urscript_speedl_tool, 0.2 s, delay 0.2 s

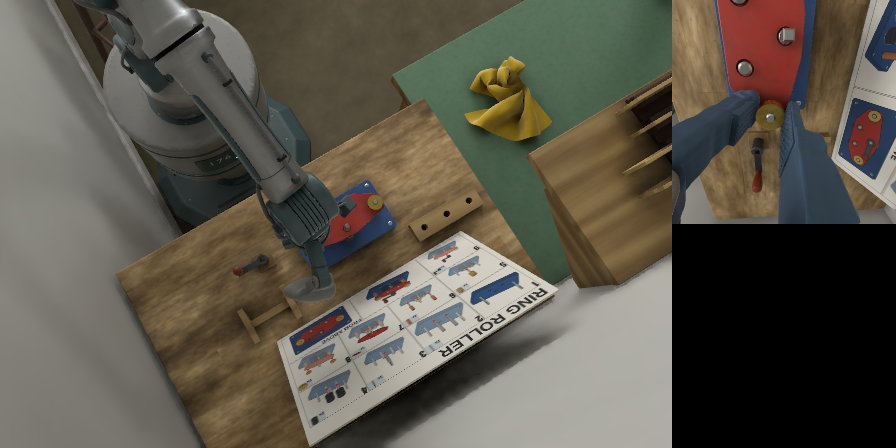R -42 941 125, 1 100 -8, 27 -8 -96, 26. Camera 1033, 0 98 18, 100 0 0

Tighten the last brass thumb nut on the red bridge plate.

speedl(in_tool([-0.018, 0.001, -0.001, 0.03, -0.13, 1.33]), a=5)
rq_move(152)
